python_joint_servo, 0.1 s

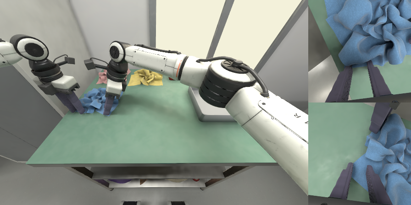R joints 95 -13 -89 49 112 -74 -45, 473 214 17, -12 43 -90, 97 26 0, 31. L joints 115 60 -112 95 102 -89 21, 472 349 13, 1 0 -100, -21 -98 0, 34. Torso joints 201. Base. Head 0 43. Camera 152 0 356, 73 0 -68, 0 -100 0
right.servo_j([1.658, -0.223, -1.558, 0.863, 1.960, -1.285, -0.783])
right.gripper.move(0.031)
left.servo_j([2.005, 1.040, -1.947, 1.667, 1.783, -1.550, 0.372])
left.gripper.move(0.034)
torso.move(0.201)
base.move(0.000, 0.000, 0.000)
head.move(0.000, 0.749)

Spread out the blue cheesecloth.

right.servo_j([1.656, -0.228, -1.558, 0.854, 1.959, -1.287, -0.788])
right.gripper.move(0.034)
left.servo_j([2.000, 1.039, -1.949, 1.664, 1.783, -1.547, 0.371])
